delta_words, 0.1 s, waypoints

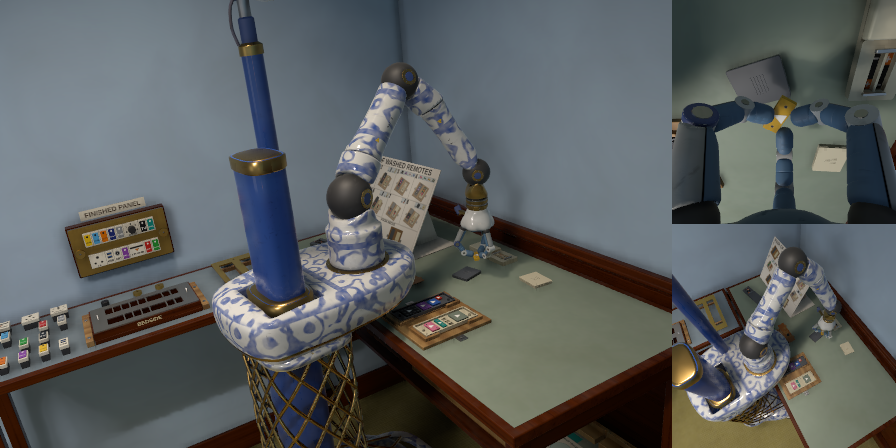R 321 702 1530, -2 100 2, 99 2 -10, 18, tips 0 -19 133, 13 8 132, -14 9 132. Base. Camera 760, -4 34 94, 99 13 0

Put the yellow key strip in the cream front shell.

R right 1 near 47 tipnear 1 cw 28 close 14t500503498i499497499m500499499 B501500500
